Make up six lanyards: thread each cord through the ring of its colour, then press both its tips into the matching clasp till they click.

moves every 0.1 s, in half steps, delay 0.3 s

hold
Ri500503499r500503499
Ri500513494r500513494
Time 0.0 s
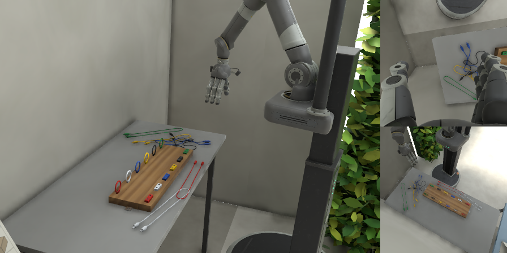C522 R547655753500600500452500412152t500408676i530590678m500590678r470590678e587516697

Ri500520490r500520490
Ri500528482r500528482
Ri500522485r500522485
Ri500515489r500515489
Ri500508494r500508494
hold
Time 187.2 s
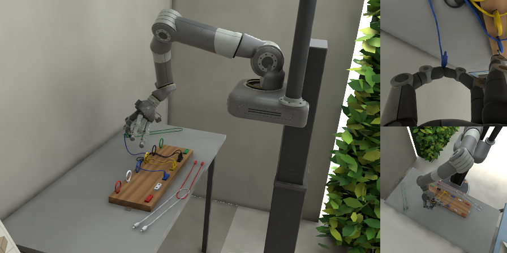C522 R437680663442573464552500415000t500489658i530608671m500507661r470608671e481552629

R568500411500504500500e508474450
R585500428500502502500e505480468
R599504445498502500500e503492488
R607510455498502500500e498506501
R605524465
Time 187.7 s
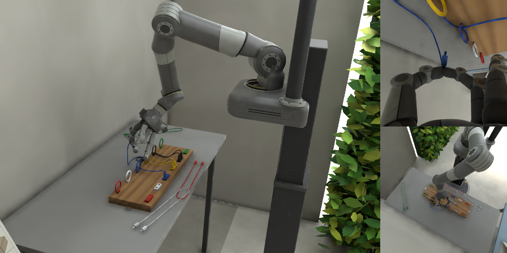C522 R446679636441573466549500413000t500489658i530608671m500507661r470608671e482544609

R595538471500502500500
R577548477
R558552483
R535542492
R517526496
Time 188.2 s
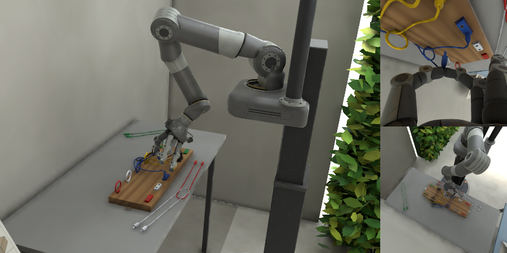C522 R474684624439573468547500412000t500489658i530608670m500507661r470608671e480549611

R507512497
hold
R500500500500502500500
R500500500
R500500500500500500500
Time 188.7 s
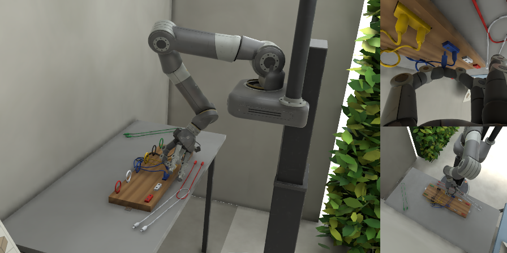C522 R483694622439573468547500412000t500489658i530608670m500507661r470608670e478561616

hold
R500504498
R501510494
R500512492
R500510492
R496508493
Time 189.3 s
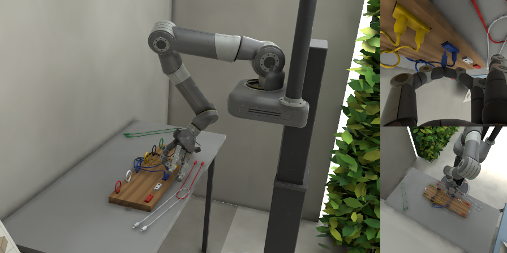C522 R483694621439573468546500411000t500489658i530608670m500507661r470608670e478561616

R493508494
R493508496
R493506496
R495506497t500524482m500463468e499506487
R497506497t500521484i500498501m500467473r500498501
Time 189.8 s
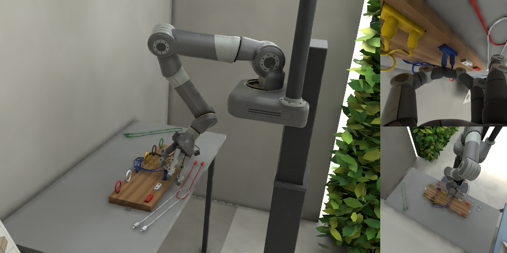C522 R482697619439573468546500411000t500489658i530608670m500507661r470608670e478564615

R502504500497500503500t500518487i500495503m500471478r500495503
R509502504496500509500t500515489i500497502m500475482r500497502
R515502508493500511500t500514491i500499500m500477485r500499500
R518504510493500513500t500512492i500504497m500480487r500504497
R519506508493500513500t500510494i500507495m500484490r500507495
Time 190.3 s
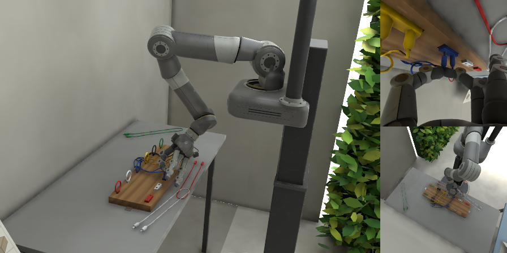C522 R481698619438571467546500411000t500489658i530605672m500507661r470605672e477565615

R517508508493500511500t500507495i500512492m500487492r500512492
Rt500505497i500514491m500491495r500514491
R503506503t500504497i500512491m500493496r500512491
Ri500509493r500509493
Ri500504497r500504497
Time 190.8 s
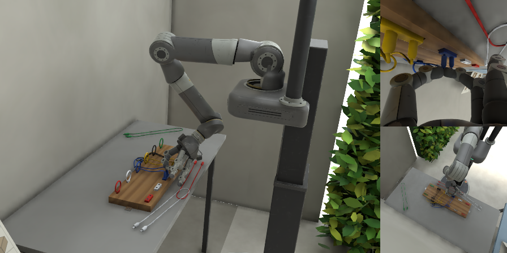C522 R484698621431562463547500412000t500488659i530608670m500507661r470608670e478573629

Ri500501499r500501499
R502506500i500501499r500501499
R502510500i500502498r500502498
R500516500i500500499r500500499
R500520500i500499501r500499501
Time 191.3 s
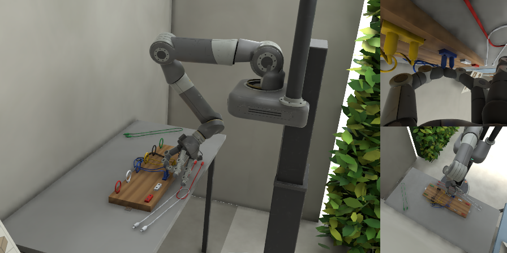C522 R485698621431562463547500412000t500488658i530618663m500508661r470618663e479574630

R502520500500502500500i500499501r500499501
R501520502t500505498
hold
R503520505
R503516505
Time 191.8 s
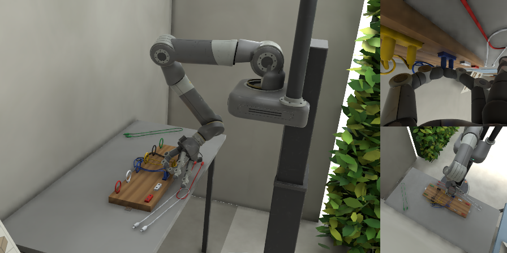C522 R484700620430561463547500412000t500488658i530619662m500508660r470619662e479576631

R503508505t500506498i500499501m500491497r500499501
R503500505
R501490504t500507497m500489496
R501484502t500505498i500500499m500492497r500500499
R500488500i500502498r500502498
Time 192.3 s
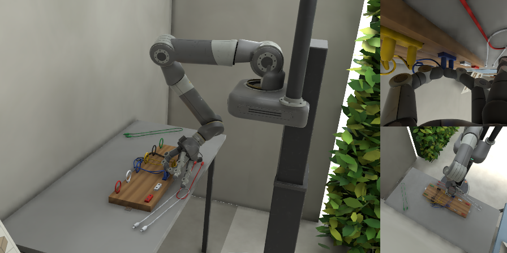C522 R484700620430562463547500412000t500488658i530618662m500508660r470618663e479576631

Rt500505497i500501499r500501499
Ri500499501r500499501
hold
Ri500497502
Rr500498501
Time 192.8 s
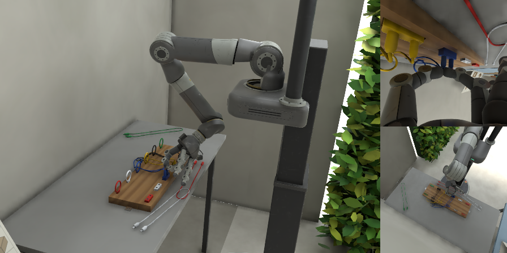C522 R485697621430562464546500411000t500488659i530619662m500508661r470619662e479573631

Rm500493496
R500506498t500502497i500502498m500498497r500502499
R500510498t500496498i500507495m500506498r500507495
Rt500491499i500509493m500511499r500508493
R500502500t500491500m500511500r500506495
Rt500493500
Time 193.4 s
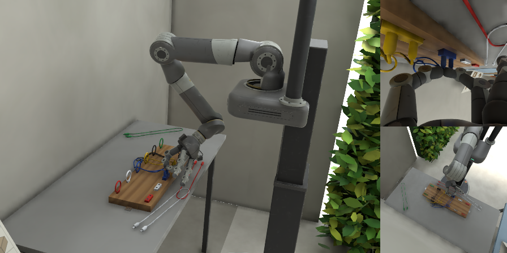C522 R485698620430562463546500411000t500487659i530616664m500508661r470618663e479574631

Rt500497500i500502498r500505496
R502494500m500501500r500503497
R505488503i500503497
R509482506
R511478507
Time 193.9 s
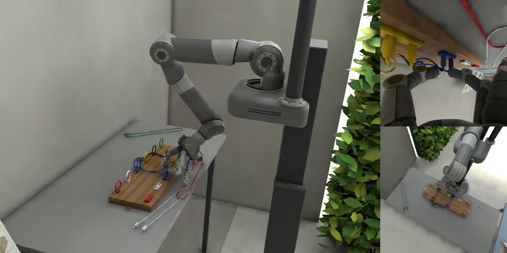C522 R485699620430562463546500411017t500479658i530622659m500519660r470624658e479575631

R509482514
R504486526
R503482550500504502500e505488524
R505478573500510502500e511486542
R509478594500522500500e519482560
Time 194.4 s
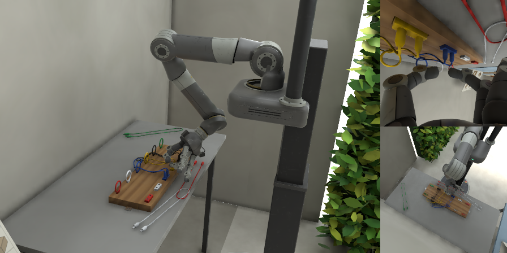C522 R487694623430562464546500411018t500478658i530622659m500519660r470625657e479571633

R509478609500532500500e526478572
R508484615500544500500e533480578
R508490615500554500500
R508494613502560500500
R510496613502560500500
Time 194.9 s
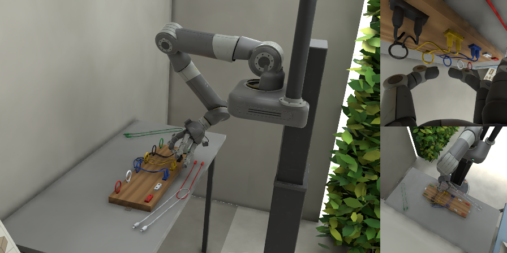C522 R489688648424562478528500404018t500478658i530622659m500519660r470625657e483567646

R510496613500560500500
R508498613500562500500e519474523
R506500612500562498500e511472507
R506500612499560496500
R507500611496558493500
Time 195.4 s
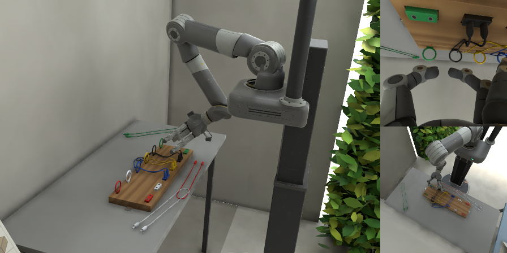C522 R491687681424561522471499404018t500478658i530622659m500519660r470625656e493559664

R508500605493556488500
R505500592487550485500
R502502579481544483500
R501502572479540485500
R501502572477538486500
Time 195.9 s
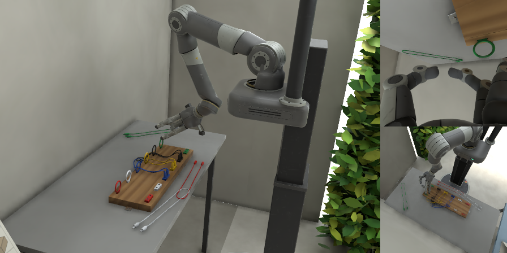C522 R494687712450567555425499433018t500478658i530622659m500519660r470625656e495550662

R503502573475538486500
R505504575472540487500
R506506578472540489500
R506510579469542493500
R508514580468542495500
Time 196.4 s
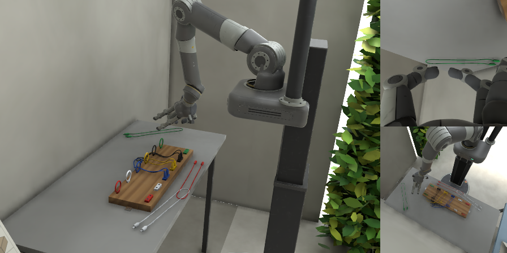C522 R496689733481584551406499466018t500478658i530622659m500519660r470625656e499539662

R510520580468538497500
R507526574469532501500
R506530569470524503500e565572575
R506532563472518504500
R504534552474512504500
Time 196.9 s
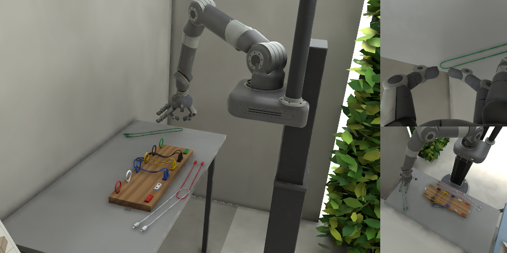C522 R498693755502596529400501504018t500478658i530622659m500519660r470625656e515543682

R503534548478506505500
R501530539483504504500
R502520527489502504500
R501512515495500503500
hold
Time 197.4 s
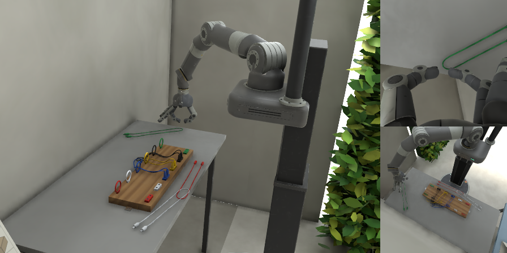C522 R499702770501600504401501517018t500478658i530622659m500519660r470625656e529567698

hold
hold
R499502498500506500500
R499504498500514500500
R499510498500522500500
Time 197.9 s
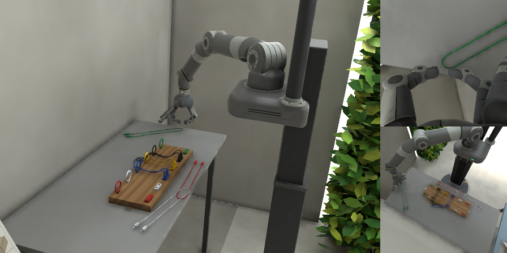C522 R499705772500600500401500517018t500478658i530622659m500519660r470625656e532577700

R499514496500530500500
R499514496500534500500
R499512498500534500500
R499514496500534500500
R497516493500532500500
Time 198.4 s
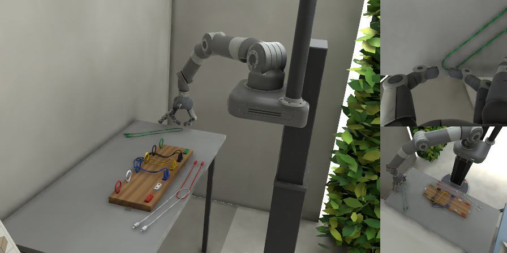C522 R499707771500600500407500536018t500478658i530622659m500519660r470625656e531579699

R499516496500526500500
R500516498500520500500
R500516500500512500500
R500518498t500504500i500503497m500496500
R500514498t500505500m500495500
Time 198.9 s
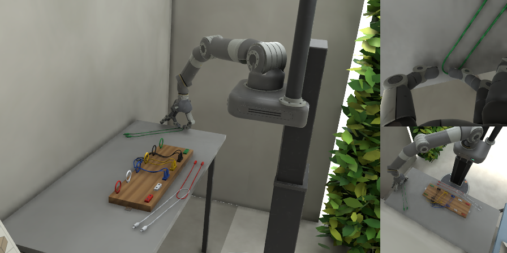C522 R499711770500600500421500562018t500478658i530622659m500519660r470625656e529582698

R500508502t500505500m500495500
R500504500t500504500i500503497m500495500
Rt500503500m500495500
Rt500503500m500495500
Rt500503500m500495500
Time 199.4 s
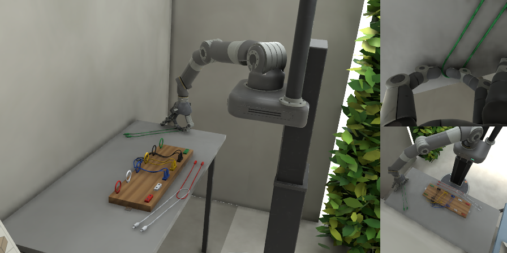C522 R499715770500600500424500564009t500483658i530622660m500515660r470625656e530587698

Rt500504500m500495500
Rt500504500
R500504498500500500500t500504500
Rt500504500m500495500
Rt500504500
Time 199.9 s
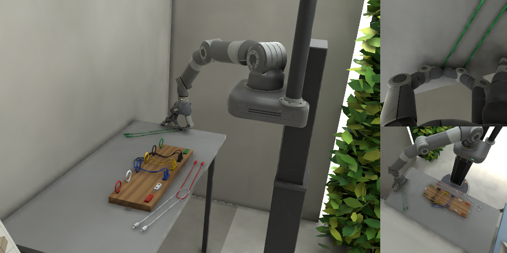C522 R499715770500600500424500564000t500487658i530621660m500508660r470625656e530586698

R500504498t500505500
R500500498t500505497i500503497m500492495r500498502
R503492497t500515490i500500499m500477483r500493506
R508472492t500523482i500496503m500465469
R515452487t500525479i500494505m500462464r500492506
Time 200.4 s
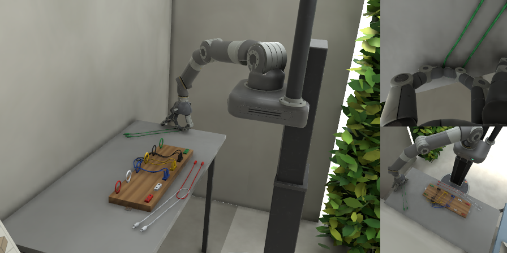C522 R499714770500600500424500564000t500489659i530621660m500507661r470625656e530586698

R523440479i500494504m500462465r500492506
R529440474i500496503r500492506
R523450479i500496502r500492505
R516468485i500495503r500492505
R506486493r500492505
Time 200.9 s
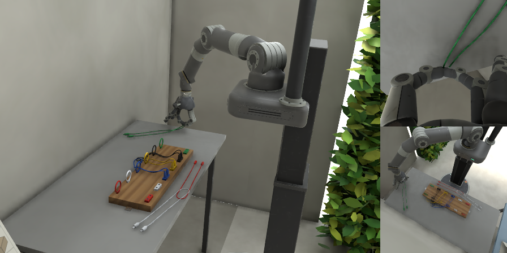C522 R503704767500600500424500564000t500490659i530612668m500507661r470615665e530571698

R500496498i500494504r500492505
Ri500494503r500492505
Rr500493504
hold
Ri500496502
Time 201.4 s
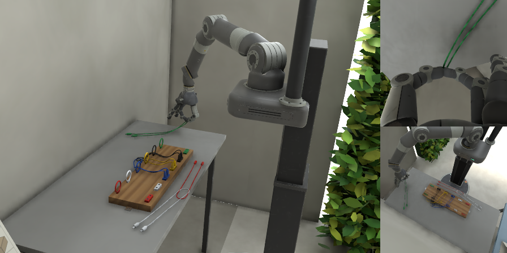C522 R505698764500600500424500564000t500490659i530605672m500507661r470603673e531560698

R502500499i500495502
R505502495500502500500r500499500
R511506488500506500500i500496501
R525512473500512500500i500498501r500499500
R536516459500518500500r500498501
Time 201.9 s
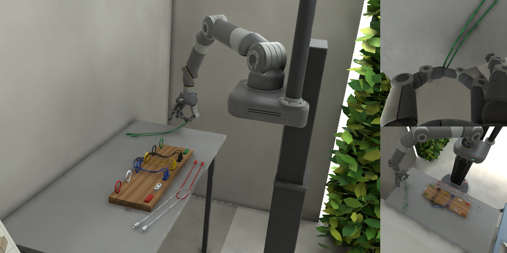C522 R506698764500600500424500565000t500490659i530597675m500507661r470597676e531560698

R550522446500524500500
R558524436500528500500
R564526429500528500500r500499500
R565522427500530500500
R564520429500530500500
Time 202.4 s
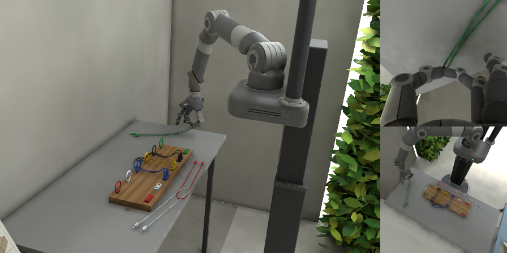C522 R515702753500600500435500576000t500490659i530595676m500507661r470595676e532554697

R559518432500528500500
R551514442498524500500
R540512454498518500500
R525508471498510500500
R512504484500506500500t500525480m500462466r500501500
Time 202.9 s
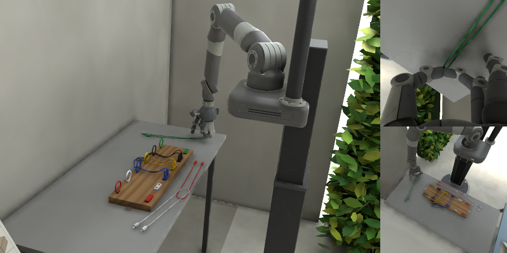C522 R533708734500600501459499591000t500490659i530595676m500507661r470594676e538547698

R506502493t500517486i500508496m500472476r500508496
Rt500502495i500519490m500493491r500520489
Rt500490500i500523486m500510499r500520488
Rt500488500i500520486m500513499r500516490
Rt500488501i500512490m500515501r500514489
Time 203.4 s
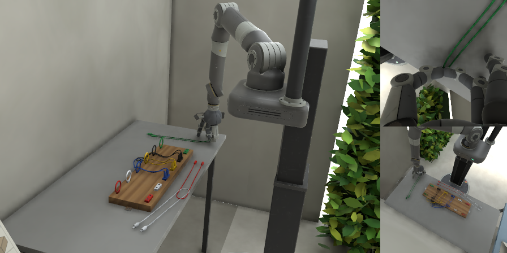C522 R538710728500600501466499594000t500490659i530596676m500507661r470596676e542546699

Rt500494500i500510491m500507501
Rt500498500i500509492r500507494
Ri500503497
Ri500503497m500499500
R500498500i500505496
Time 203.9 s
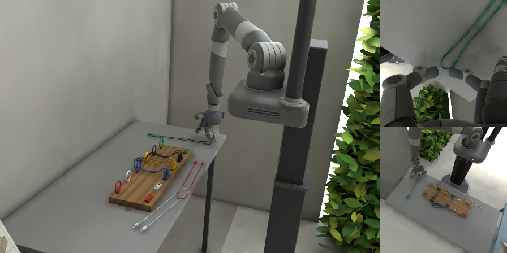C522 R538710728500600500466500594019t500478658i530619662m500521660r470623659e542546699

R500490500t500501500i500505496
R500480500
R500466500i500503497
R500458498
R500464500
R499478498
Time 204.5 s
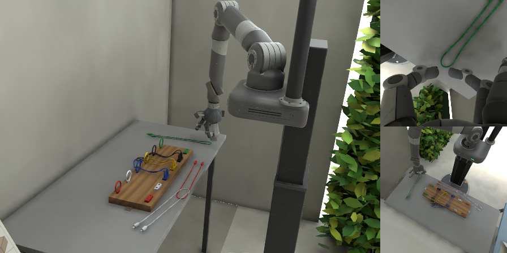C522 R538707728500600501466499594018t500478658i530623658m500520660r470624657e542544698

R498490500
R500496500
hold
hold
R489500502
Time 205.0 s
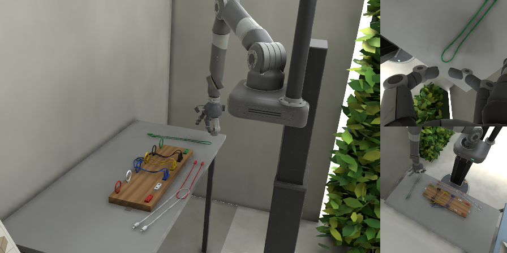C522 R538700728500600500466499594018t500479658i530624657m500520660r470624657e542537696

R478498505500502500500
R456498510500508500500
R433498515500514500500
R411502520500522498500
R396504523500530498500
R390506523500534500500
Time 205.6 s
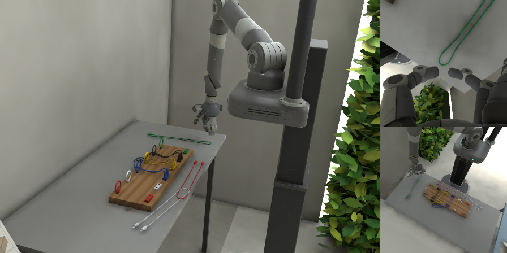C522 R532699729500600500469499595018t500479658i530624657m500520660r470624657e538538694

R387508525500536500500
R389508525500536500500
R387508525502534500500
R387510527502534500500
R387510525502536500500
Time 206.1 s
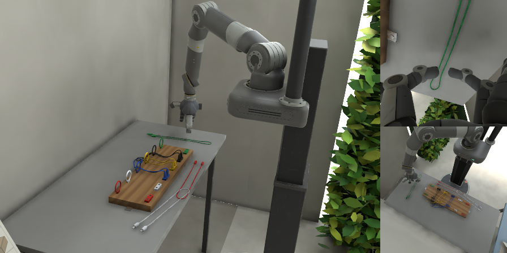C522 R504701736501600500497500600018t500479658i530624657m500520660r470624657e516548685

R391510526502534500500
R397510525502530500500
R413510521501522502500
R432508517501514502500
R456504510
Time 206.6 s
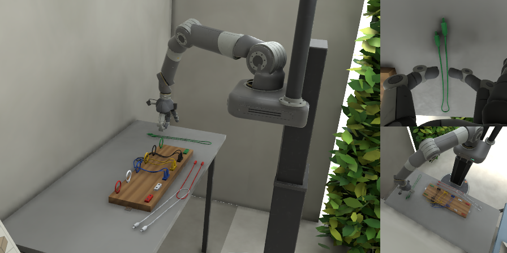C522 R476703742501600499528500596018t500479658i530624657m500520660r470624657e501567676

R476502505
hold
R497500503
hold
hold
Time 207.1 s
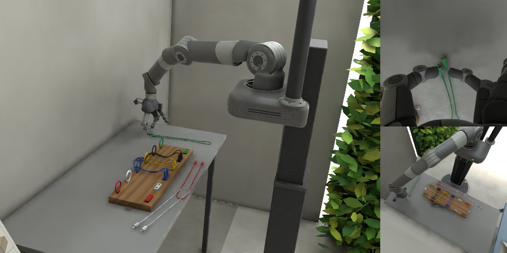C522 R457705746501600500543500590018t500479658i530624657m500520660r470624657e501584675

hold
hold
R502498500
R501498502
hold
hold
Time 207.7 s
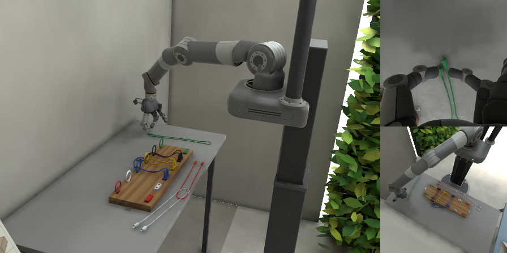C522 R456705746501600500542500591018t500479658i530624657m500520660r470624657e501584676

hold
R500510500500502500500t500497500m500503500
R500520500500504500500
R502530500500504500500m500502500
R500534502500504500500
R500532502
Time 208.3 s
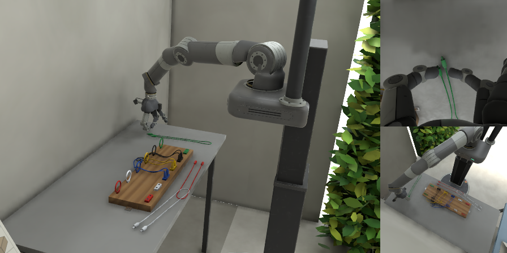C522 R456706747500600500543500590018t500478658i530624657m500520660r470624657e501585676

R500524500
R500514500
R500508500
hold
hold
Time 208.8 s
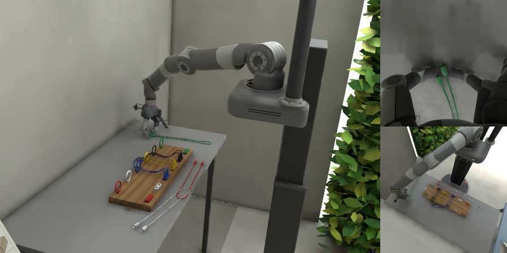C522 R456714747501600500545500589023t500476658i530624657m500522660r470624657e505595677

Rt500506500m500495500
hold
hold
Rt500504500m500495500
Rm500495500
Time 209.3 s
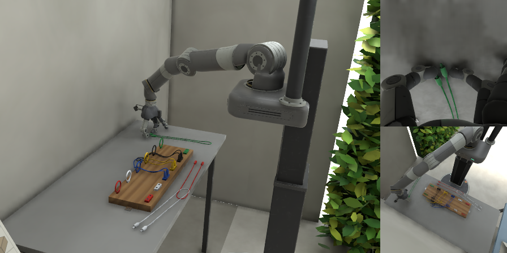C522 R456715747501600500545500589022t500476658i530624657m500521660r470624657e505596677

Rt500503500
Rt500499500m500499500
R500502500t500502498i500497503m500495497r500497503
Rt500505496i500493506m500490494r500493506
Rt500507496m500487493
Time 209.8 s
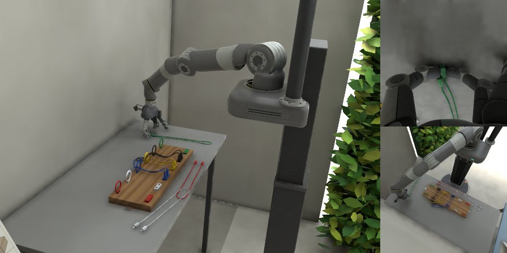C522 R456715747501600500545500589009t500482658i530624657m500514660r470624657e505596677

Rt500506497i500492506m500491495r500492506
Rt500506498i500492506m500492497r500492506
Rt500507498i500492506m500491496r500492506
Rt500507497i500492506m500490495r500492506
R500500498t500507497i500492506r500492505
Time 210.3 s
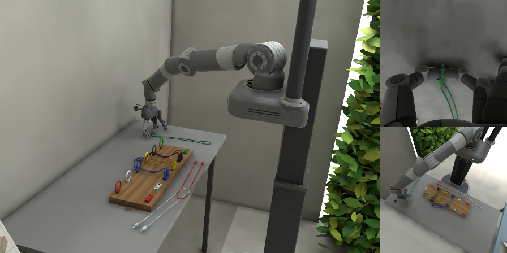C522 R456715747501600500545499589004t500483656i530619662m500511658r470619662e505596677

R499494496t500506498i500492505m500491496r500492505
R499482496t500504498i500492505m500493497r500492505
R499466496t500503499i500492505m500494498r500492505
R500458500t500502499i500492505m500496498r500492505
R500462500i500493504m500497498r500492504
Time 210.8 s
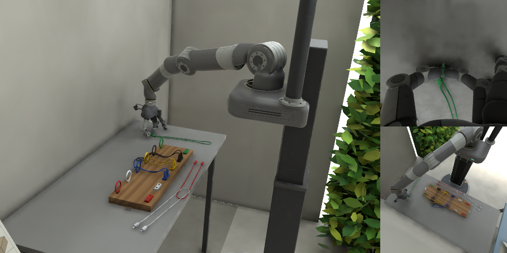C522 R456714747501600501545498589004t500484657i530612667m500511659r470611667e504594677

R500476498t500501499i500497501m500498499r500497501
Ri500503498r500504498
Ri500508495m500499499r500509495
Ri500510494r500510494
Rt500501500i500509494m500499500r500509494
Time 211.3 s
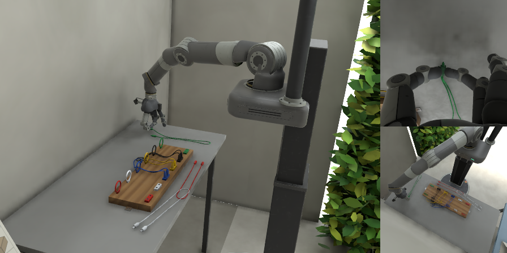C522 R456705747500600500545500589004t500484658i530601674m500512660r470600674e501584676

R500498498i500508495r500508495
R500498492500498500500i500504497m500498499r500504497
R497496485500492500500i500501500r500501500
R497494479502482500500i500499500m500498499r500499500
R497496477502468499500i500501500r500500499
